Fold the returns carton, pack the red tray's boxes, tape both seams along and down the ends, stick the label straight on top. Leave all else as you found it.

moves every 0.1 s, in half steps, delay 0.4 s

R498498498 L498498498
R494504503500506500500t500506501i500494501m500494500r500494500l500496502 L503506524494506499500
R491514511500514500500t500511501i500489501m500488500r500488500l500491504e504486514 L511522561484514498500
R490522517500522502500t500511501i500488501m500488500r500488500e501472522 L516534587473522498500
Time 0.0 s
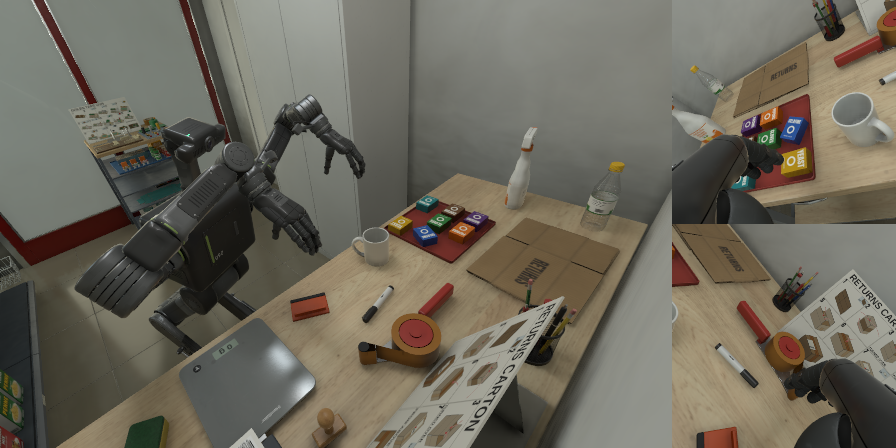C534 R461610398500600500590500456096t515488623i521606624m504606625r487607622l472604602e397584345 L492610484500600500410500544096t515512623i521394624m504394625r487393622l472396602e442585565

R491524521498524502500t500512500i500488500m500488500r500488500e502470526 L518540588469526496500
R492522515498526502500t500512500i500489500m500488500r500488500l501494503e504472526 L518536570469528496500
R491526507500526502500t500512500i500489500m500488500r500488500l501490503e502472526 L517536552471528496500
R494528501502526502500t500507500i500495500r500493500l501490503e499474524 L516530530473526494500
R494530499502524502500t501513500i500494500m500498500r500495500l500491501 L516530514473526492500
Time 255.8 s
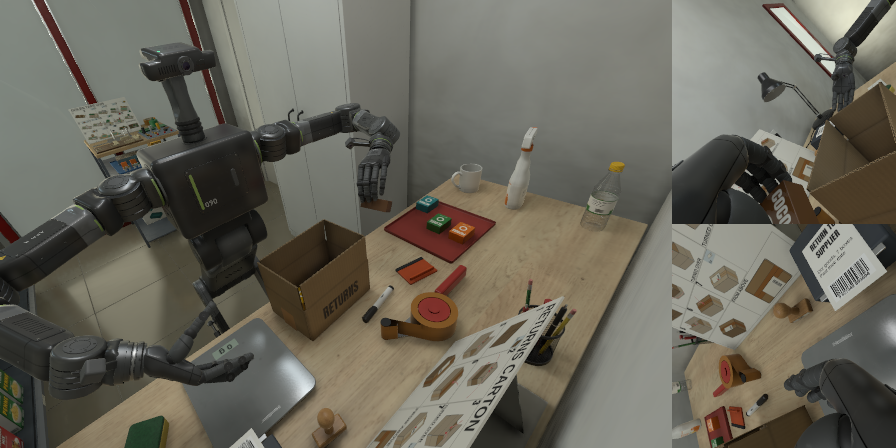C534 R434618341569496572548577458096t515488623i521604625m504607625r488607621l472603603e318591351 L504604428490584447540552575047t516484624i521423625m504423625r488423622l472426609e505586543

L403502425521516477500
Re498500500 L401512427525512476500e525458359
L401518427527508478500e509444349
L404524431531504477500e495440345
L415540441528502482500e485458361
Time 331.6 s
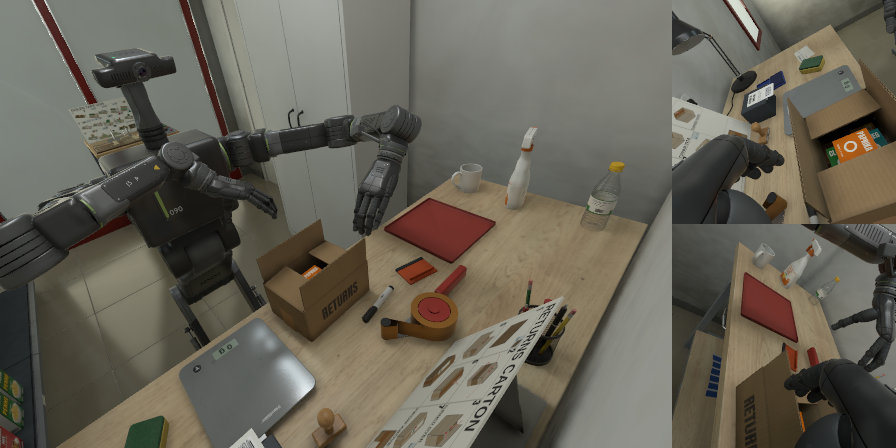C534 R430610423511599492597491523096t515488623i521605625m504607625r488607621l472604602e367565348 L508607406489599503553503585096t515512623i521395625m504394625r487393622l472396602e493579488

R499554494492524497500 L468546490506508501500
R497522496496512499500 L483520496
L494500501
hold
hold
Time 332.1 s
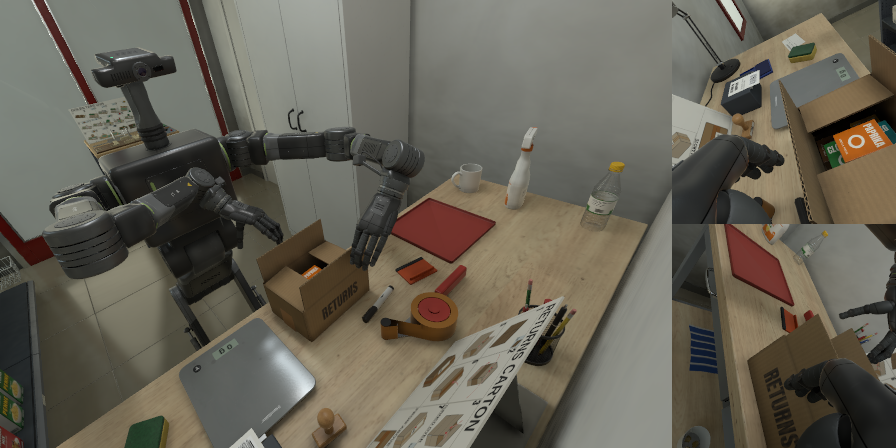C534 R429632425510598481600490499096t515488623i521605625m504607625r488607621l472604602e383573358 L502623398487598513558497582096t515512623i521395625m504394625r487393622l472396602e492585478

hold
hold
Rt514506502i501507497m500502500
Rt545536498i502514493m500513498r499506498l499502499
Rt559567481i504530481m501523494r498515494l497504498
Rt541588461i505533476m501535485r496531483l493510492
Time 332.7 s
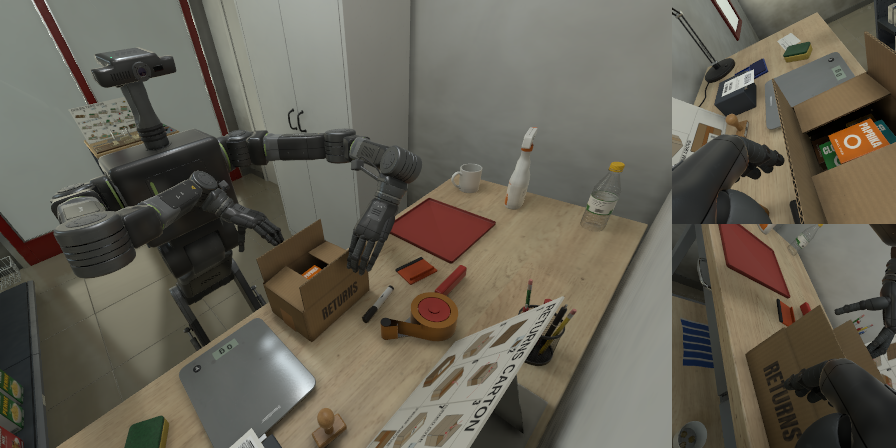C534 R429632425509598480599490498096t515488623i521605625m504607625r488607621l472604602e383573359 L502623398488598512558497582096t515512623i521395625m504394625r487393622l472396602e492585478

Rt502583453i504524481m501529483r496525485l490517485
Rt480554468r497520484l492513487
Rt478525486i501505494m500510490r498510490
Ri501505494m500506494l498503496
Rt495503499
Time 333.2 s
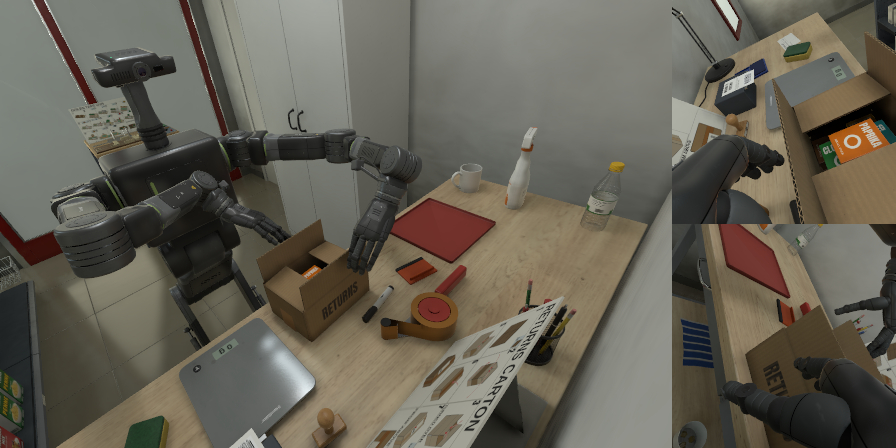C534 R429632425509598480599490498047t579578589i526636605m504643612r484635607l466613596e383573359 L502623398488598512558497582096t515512623i521395625m504394625r487393622l472396602e492585478

hold
Ri500504495
Rl499503497
Rt501500500
Rl500500499
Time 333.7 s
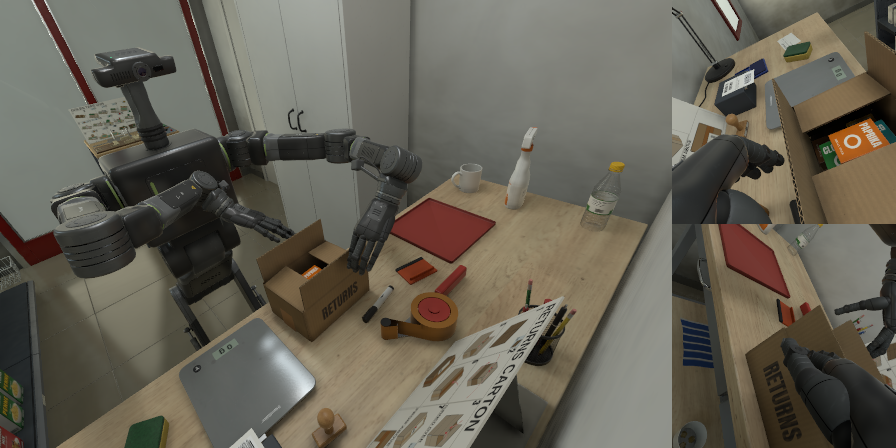C534 R429632425509598481599490498028t556603575i527640601m505653602r482645598l461619590e383573358 L502623398488598512558497582096t515512623i521395625m504394625r487393622l472396602e492585478

Rl500500499
R503498494 L494496503
R512496486t499501500l499504495 L489496508e502490514
R521494477l499504495 L482494517e505492522
R524492472 L473492524
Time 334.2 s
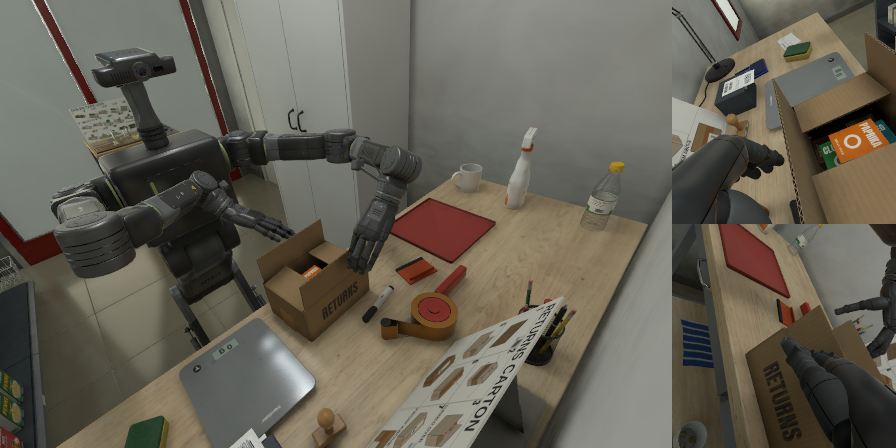C534 R429632425509598481599490498029t557603574i526641601m505653602r482645598l461619590e383573358 L502623398488598512558497582096t515512623i521395625m504394625r487393622l472396602e492585478

R530496468t498501500 L466494531
R533504463t499500500 L461502536
R535512461e484508488 L457512538
R535522461r496502497e486510488 L457522538i503499500
R531530463t501500500 L461530536
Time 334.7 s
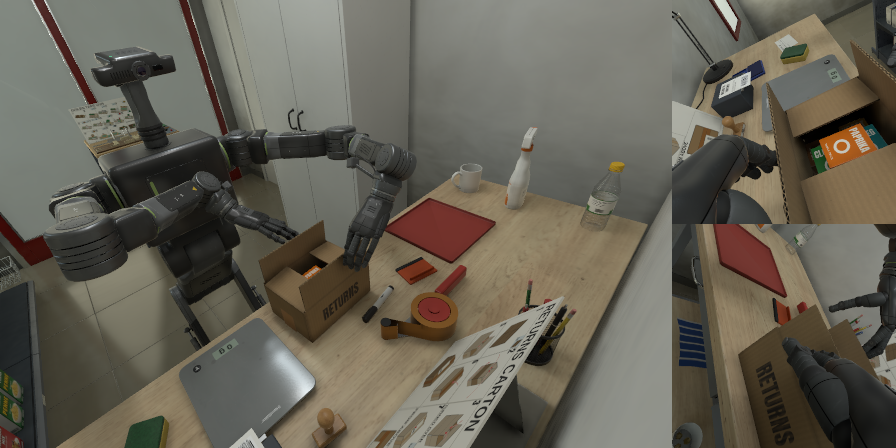C534 R434631420509598481600490498028t555604574i526641601m505653602r485643599l461620589e380572356 L498623402488599512557497582096t515512623i519395624m504394625r487393622l472396602e493584485

R526534468r494503496 L466536529i505500500
R519534475r494502498 L480540531i506501501
R515528480m497500500r496501499 L499542536i507501501
R514522482t501500500r500499501 L516540542i507501501
R512514486m495499501r502499502 L524534541i505502501m501504502
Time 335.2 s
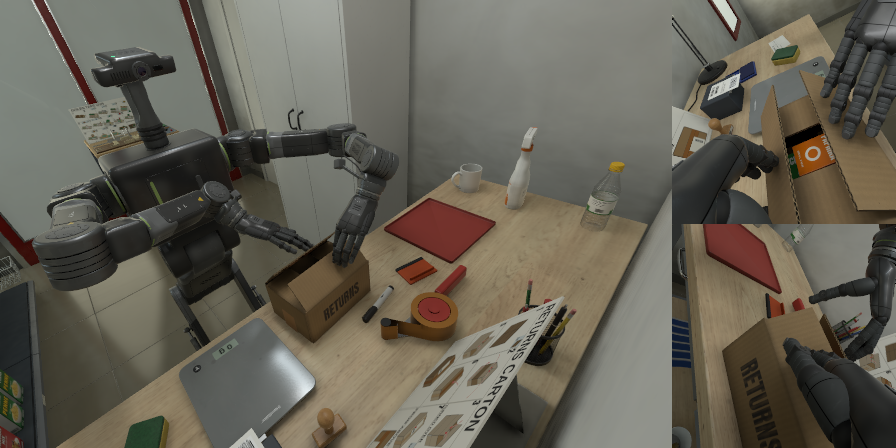C534 R443637412511597480599489499028t556604574i526641600m507653602r482645596l461620588e377575353 L490628410488599511556498583096t515512623i517394624m503394625r487393622l472396602e493587496

R512512486r503499501 L522526529m501508503
R515508480m495498503 L514518516i498500500m500511503
R520508473t499500500m495498503 L505514505i496500500m500513504
R524506468i500503496 Lm499515504r500502500
R520512473m497496505 Lm499516504
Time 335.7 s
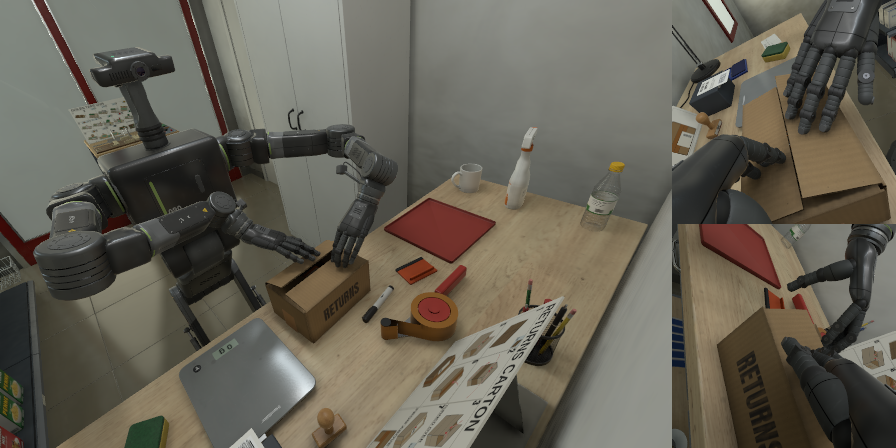C534 R445640410511597480599488499030t557604574i526641600m506655599r482645597l461621588e376579352 L493634417487599510557499582096t515512623i525395624m505385623r488392622l472396602e493590502

R511522478i500502496 Lm499517503
R500534486i499501497m502499502e497512496 Lm499518503
R490542487i499501497m503501499 Lm498519503e501494496
R488534489i498500498 Lm498520503
R489524493i497497501m503498502 Lm498520503
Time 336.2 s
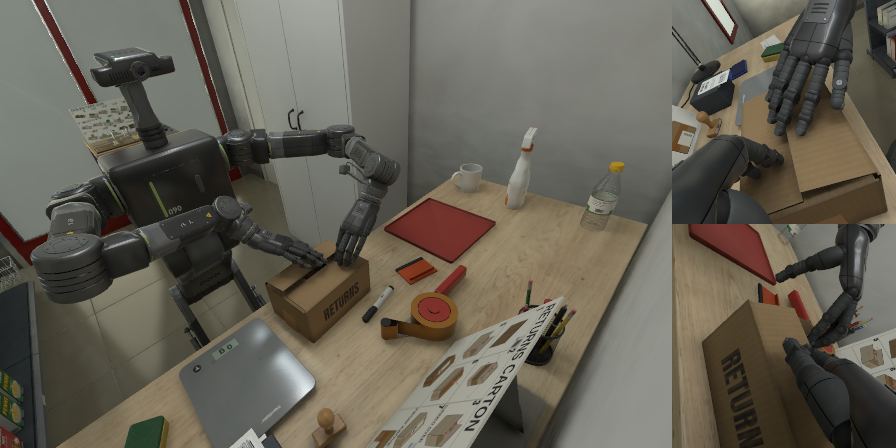C534 R450642404511597481599488499029t556604574i528643597m501652603r483645597l461621588e375580351 L493634417487599509558500582096t515512623i521395624m505387624r488393621l472396602e493590503

Ri497497502m502497504 Lm499520503
Ri497497502m502495505
Ri498495504m502494507
Rt499500500m502493508 Lm498518502
Ri499495506m502495506r500500501
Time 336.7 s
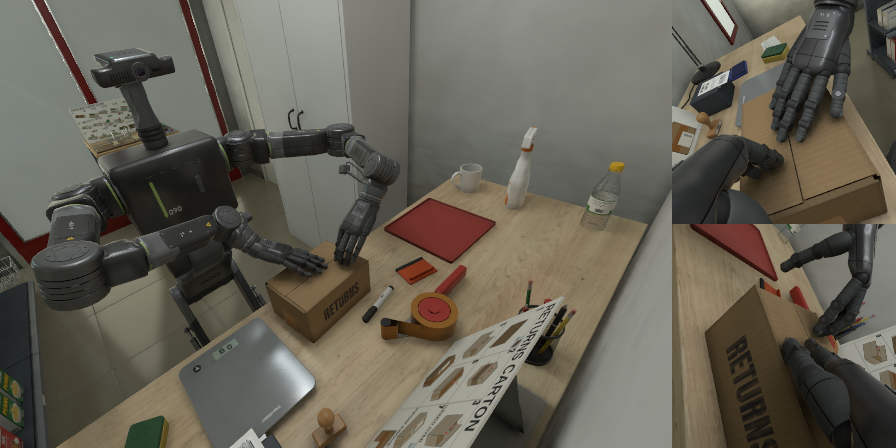C534 R449646403513597480599486499034t556604574i527648590m504658596r483645597l461621588e373583350 L493634417487599509558500582096t515512623i521395624m504392625r488393621l472396602e493589503

Ri499495507m502494507
Rt501500500i499495508m502493508
Rt501500500i499494509r500499501
Ri499493509m501492509r500498502
Ri499493509m501492510 Lm499515503
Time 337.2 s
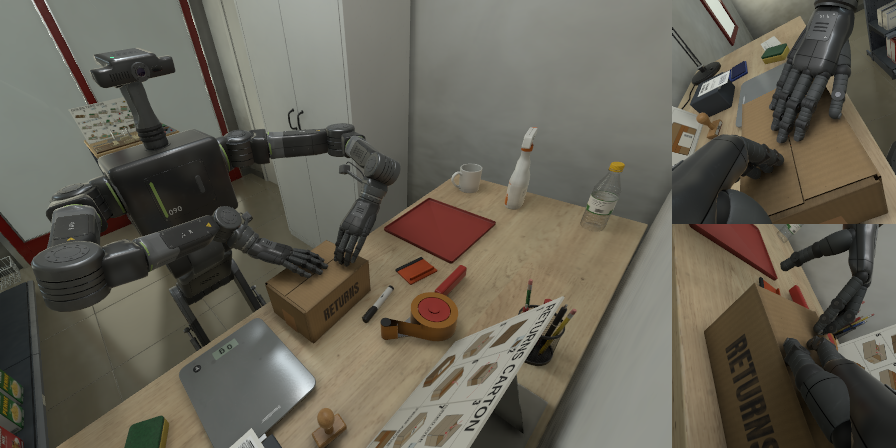C534 R449646403513597480599486498034t555604574i527648589m505658596r483646597l461621588e373583350 L493634417487599509558501581096t515512623i521395624m504395625r488393621l472396602e493589503

Ri499491510m501492510r500499500
Ri499491511m501491510r499501498 Lm499514503
Rm501490512
Ri500491511m501489512r500501499
Ri500492510m501489512 Lm499513502
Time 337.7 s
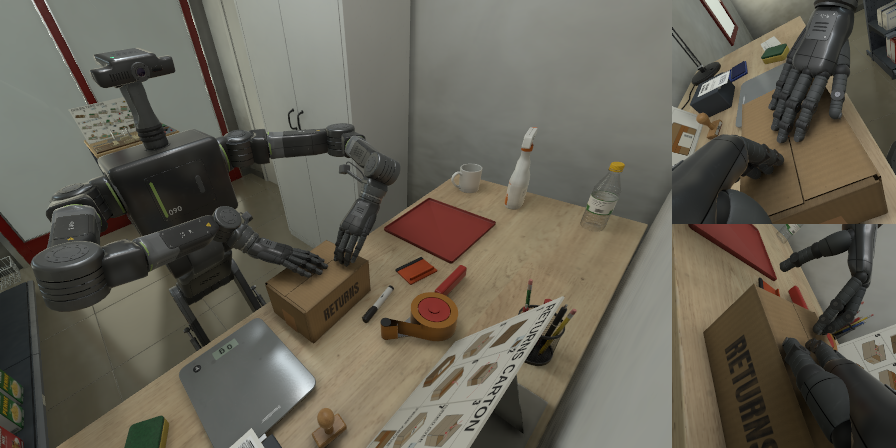C534 R449646403514597480599486498033t556604574i527647592m504657598r483644599l461621588e373583350 L493633417487599509558501581096t515512623i521395624m504395626r488393621l472396602e493589503

Ri500493509m501489512l500499500
Ri500492509m501488512
Ri500493508
R494522497l499504495 Lm498512501
R494532497i500493508m501488512
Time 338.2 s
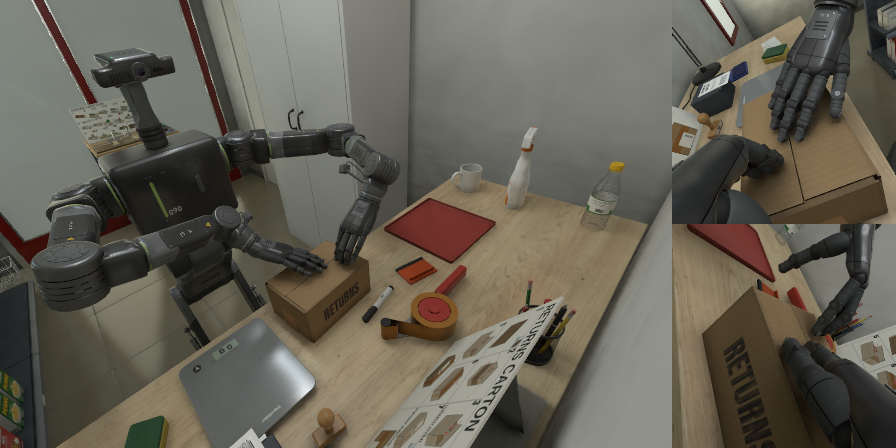C534 R449645403514597480599485498032t556604574i527646594m504655600r482645597l461620589e373583350 L493633417487599509558501582096t515512623i521395624m504395626r488393621l472396602e493589503

R492538497l499504495
R492536497m502487513
Ri501491510 Lm499511502
Rm503485515 Lm500511502
Ri501489511m503484516
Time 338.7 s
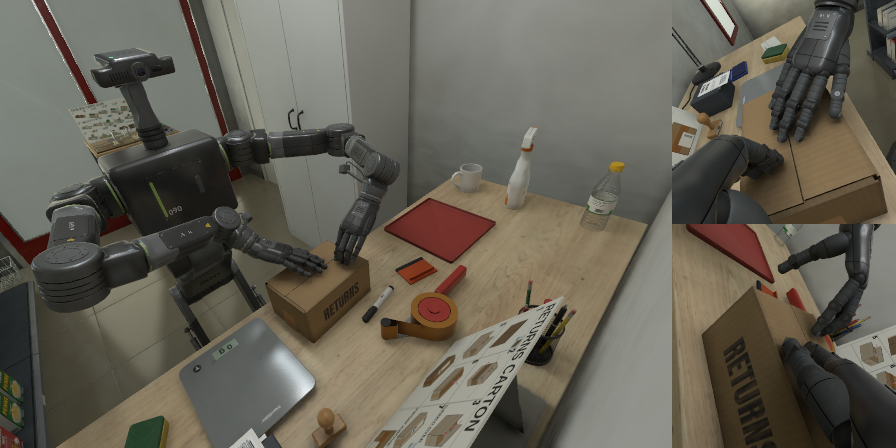C534 R449646403516597480599483499032t556604574i526646594m504655600r482645597l461621588e373584350 L493633417487599509558500582096t515512623i521395624m503395625r488393621l472396602e493589503

Ri502489512 Lm500510502
Ri502487513m503483516
Rm503482517
Ri502486513
Ri502487513m503482517
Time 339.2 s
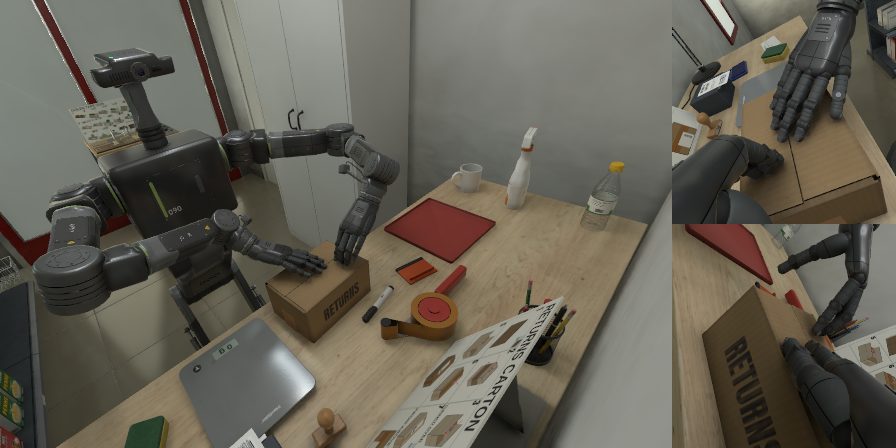C534 R450647403517596480598482498033t556604574i526647593m504656599r482645597l461620588e373585349 L493634417487599509558500582096t515512623i521395624m504395625r488393621l472396602e493589503

Lm499510502
Ri501484515m503482517
Rm503481517
Ri501484516 L503502504t500489501i500505501m500508500r500506500l500504502
Ri501483516m503481517 L503480504t500483502i500511501m500512500r500512500l500508504
Ri502485514 L514462496506492497500t500484501i500512501r500512500l500508504
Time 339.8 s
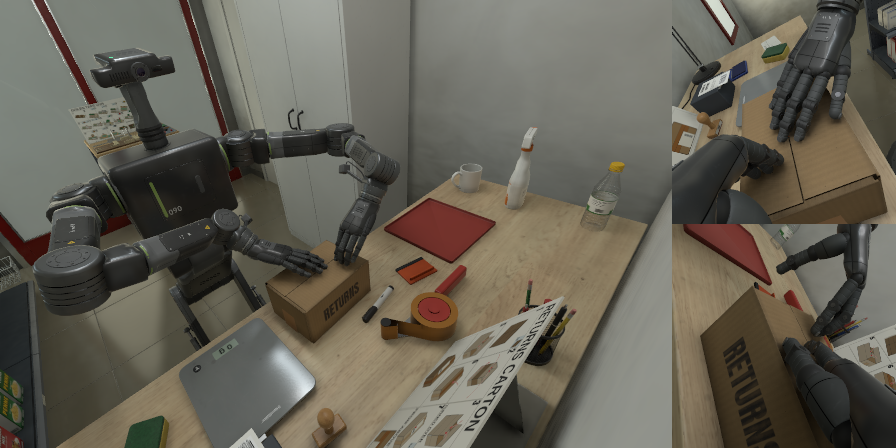C534 R450647403518596480598481498031t556604574i527645594m504655600r482645597l461620588e373585349 L493634417487599509558500582096t515512623i521395624m504394625r488393621l472396602e493589503

Ri502485515 L532452481502478500500t500487501i500511500m500511500r500512500
Ri502485515 L551460473500466500500t500488500i500511500m500512500r500512500l500506503
Rm503482516 L559468472500460502500t500489500i500511500m500512500r500512500l500510503
L561474473498458500500t500496500i500511500m500512500r500512500l500514502
Ri502485514 L559480476498458500500t500498500i500504500m500505500r500505500l500513501
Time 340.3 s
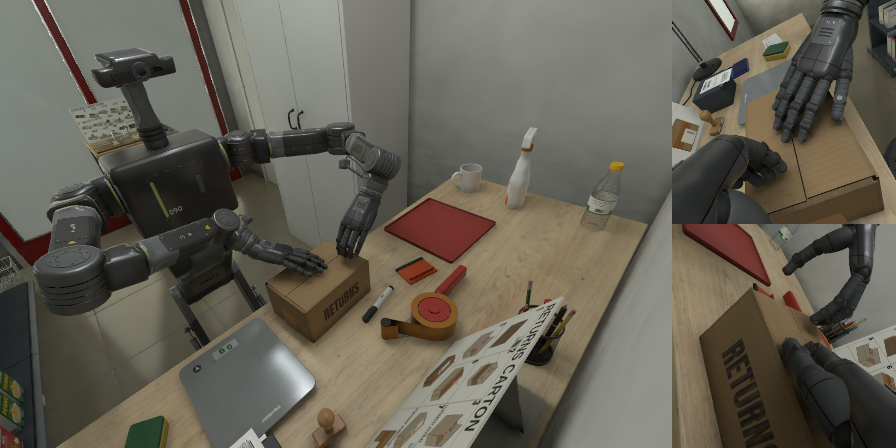C534 R450646403518596480598481498030t556604574i527644596m504653602r482645597l461621588e373585349 L496628417487599510553498585072t515494624i521408626m504407625r488407621l472404606e493587502

L559484476498460498500t500498500i500505500m500505500r500504500l500504500e499486496
L559488476498460498500r500502500l500502500
Ri501485514 L559494476498460498500t500499500i500502500m500502500l500501500
Ri501485514 L559504476498460498500t501493499i500505499m500503499
Rm502483516 L561508475498458498500t500499500i500501500m500500499
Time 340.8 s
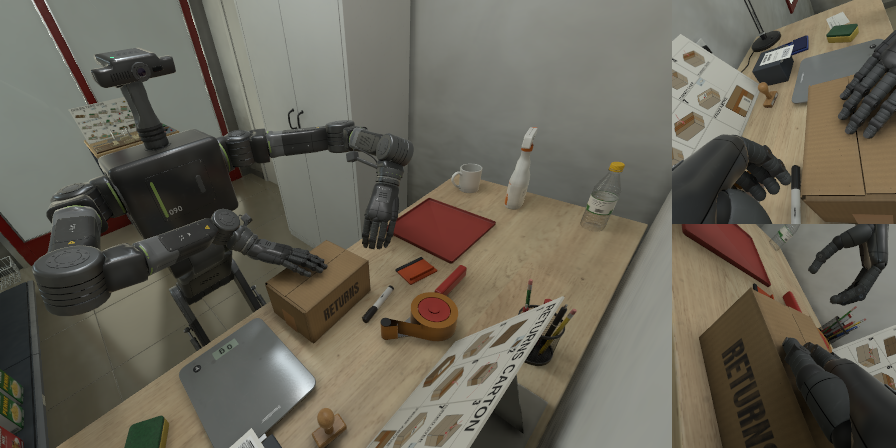C534 R450646403519596481598481498030t556604574i527644596m504653602r482645597l461621588e372585349 L510622411483598504522500597049t515485625i521421626m504422626r488421622l472420609e493585500

L561514477497458496500m500499500
L559522478497458496500m500499500
Ri501484514m503484515 L559530476497460496500
Rm502483515 L559536476498460498500
L559544476498460498500e499506478
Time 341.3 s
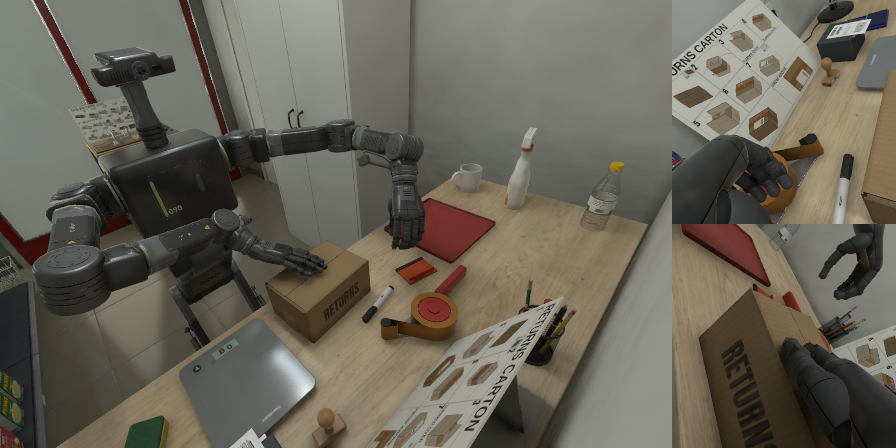C534 R450646403519596481598481498030t556604574i527644597m504653603r482645597l461621588e372585349 L526623405484599496485502599043t515482625i521424626m504424625r488423622l472421609e493584497

L559552476498460498500
Rm502484514 L559558474497460496500
L559568472498458498500
L559576472498458498500
L547568477500466498500
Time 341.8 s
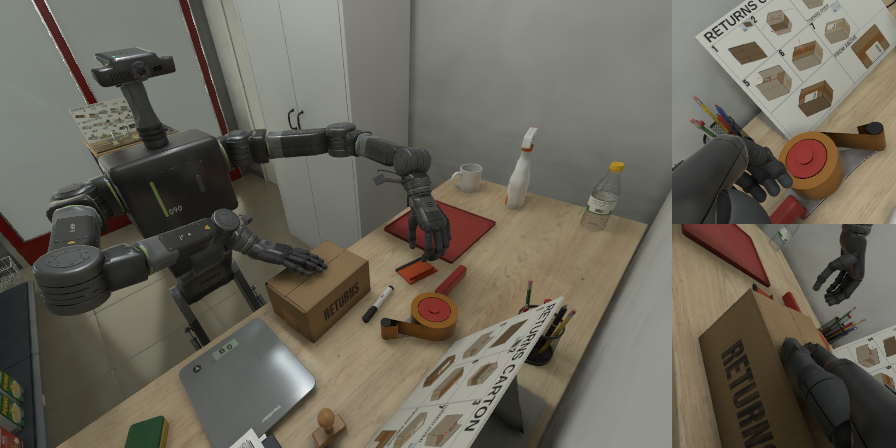C534 R450646403519596481598480498030t556604574i527644597m504653603r482645597l461621588e372585349 L539632400487599490457503590043t515482625i521424626m504424625r488423622l472421609e493586491

Rm503485514l500499500 L524538487500482498500
hold
hold
Rm502485514l499504495
hold
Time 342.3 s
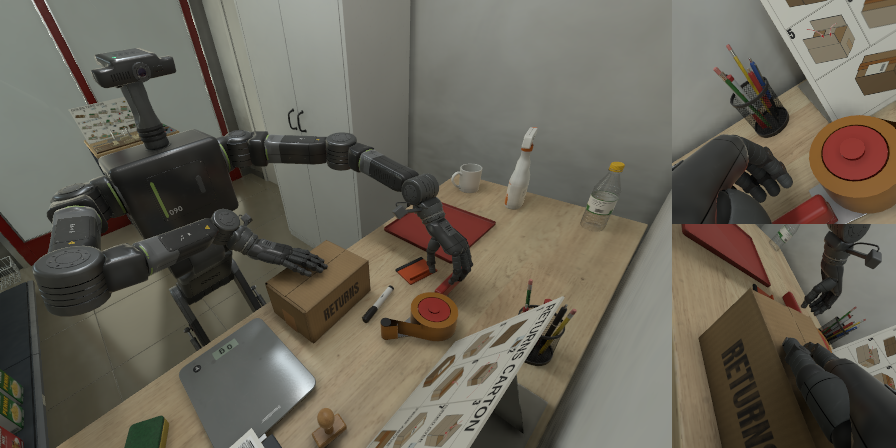C534 R450646403519596481598480498030t556604574i527644596m504653603r482645597l461621588e372585349 L551647394491599486433504575043t515482625i521424626m504424625r488423622l472421609e492592481

Rm502485513
L500500498
L502500498
Ri501483515
hold
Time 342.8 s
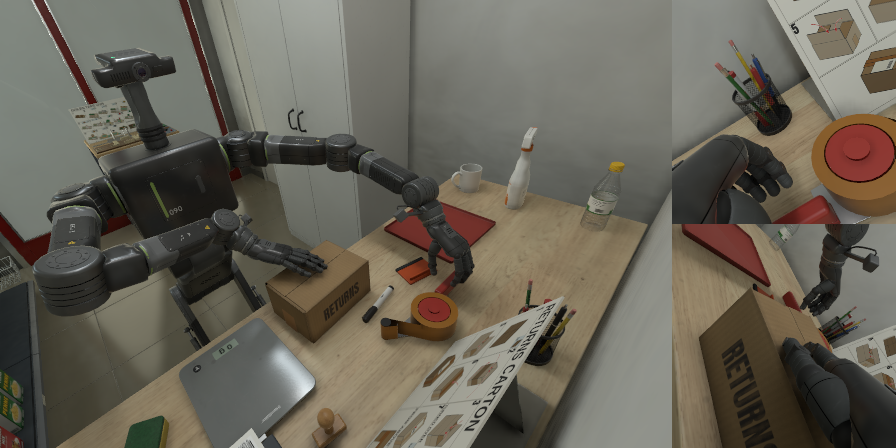C534 R450646403519596481598481498030t556604574i527644596m504653602r482645597l461621588e372585349 L551647394492599486433505574043t515482625i521424626m504424625r488423622l472421609e492592481

Rm502485514
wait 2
L498500498
Ri501483516 Le498520500
Le496532501
Le494538499
L500498498e494534497
Ri501483515m502486514 Le493534493
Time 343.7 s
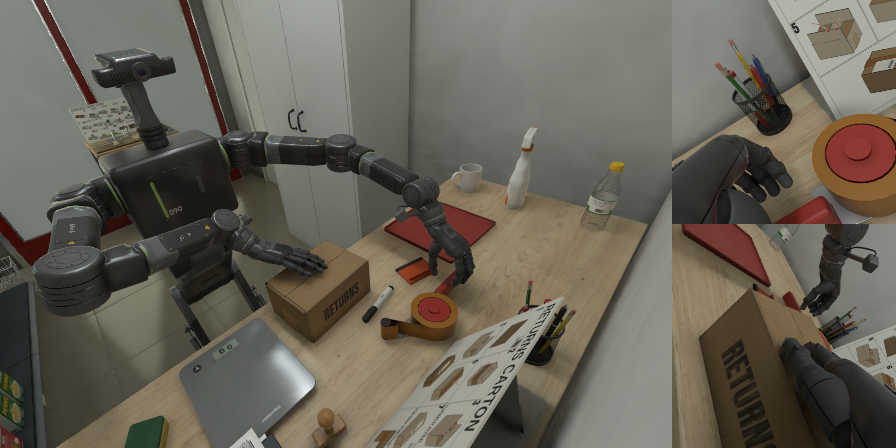C534 R450646403519596481598481498030t556604574i527644596m504653602r482645597l460621588e372585349 L551647394492599486433505574043t515482625i521424626m504424625r488423622l472421609e492593480

Le493532493
Le491532493
Ri501482516m502487512 Le491532491
Rm502485513 Le488532489
Le488530488
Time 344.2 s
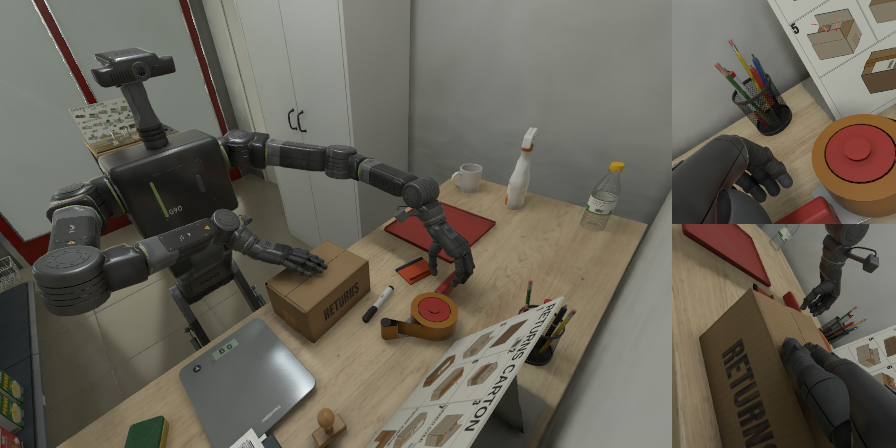C534 R450646403519596481598481498030t556604574i527644596m504653602r482645597l460621588e372585349 L551647394491599486433505574043t515482625i521424626m504424625r488423622l472421609e490601479

Rm502486513
hold
hold
L500528500
L498556500500498500500
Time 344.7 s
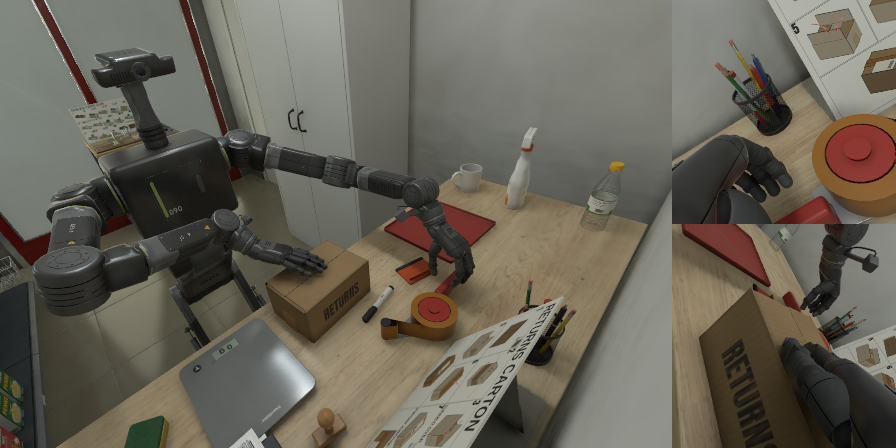C534 R450646403519596481598481498030t556604574i527644596m504653602r482645597l460621588e372585349 L551647394491599486433505574043t515482625i521424626m504424625r488423622l472421609e488608477

Ri502481516l500499500 L498572500
L497560496
L500544498
Rl499504495 L498530498
Rm502487512
